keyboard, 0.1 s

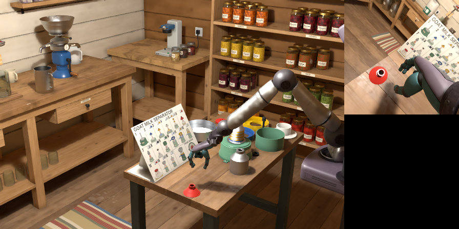R 131 1053 1849, -1 100 -5, -94 1 35, 44, tips 15 17 124, 24 76 125, 6 76 125, -10 40 66, -21 39 59. Base. Camera 1178, 0 39 92, 100 0 0

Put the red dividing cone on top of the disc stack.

> a10 f13 s12 i1 q2
